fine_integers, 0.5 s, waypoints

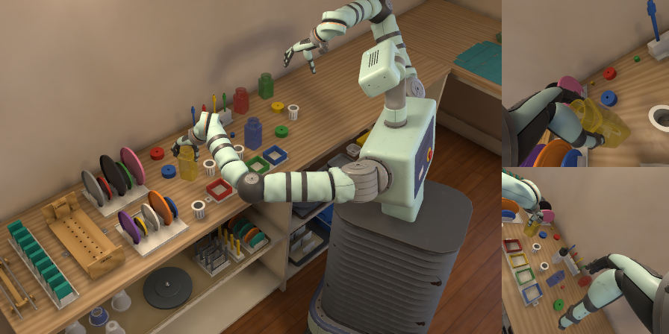R 425 -84 415, 0 -1 -100, 100 0 0, 81, tips 13 -10 103, 18 89 104, 3 90 105. L 696 223 148, 0 0 -100, -99 -14 0, 50, tips 13 -8 105, 20 -71 105, 6 -71 105. Base. Camera -126 1331 1361, 34 -65 -68, -89 -46 0
42471,-8363,41505,22181,22222,-95,8060,1259,-1033,10330,1784,8897,10428,338,8962,10529,69570,22286,14794,-23676,20634,55,5034,1290,-815,10463,1975,-7105,10549,552,-7112,10513,0,0,0

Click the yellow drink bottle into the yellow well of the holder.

42426,-8365,41518,22175,22216,-91,8060,1258,-1031,10331,1784,8896,10429,337,8960,10529,60526,15333,17073,-20178,24047,55,3576,1486,-3415,9963,1882,-5859,10455,526,-5760,10278,-13,-19,6
